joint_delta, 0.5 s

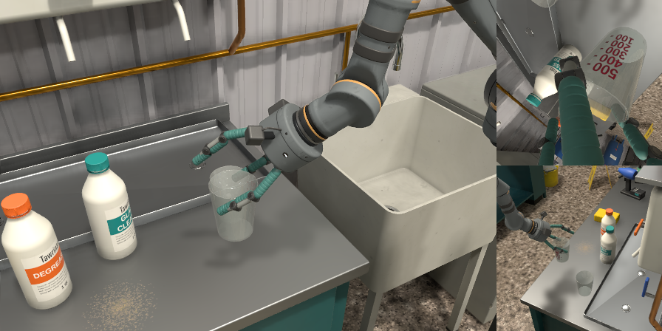R joints 46 -19 32 136 29 -43 96, 573 -377 225, 57 -50 -66, -50 42 -75, 99. Torso joints 936. Camera 832 252 730, -37 -73 -57, -89 46 -1

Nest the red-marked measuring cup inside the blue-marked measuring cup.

R643501466400288656500499
